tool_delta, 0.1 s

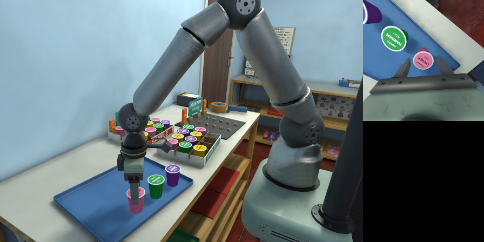R -114 429 558, 0 100 0, 13 0 -99, 69. Base. Camera 1262, 1 35 94, 100 -4 0

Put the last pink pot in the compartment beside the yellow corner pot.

R500500506500500500500 B500500500
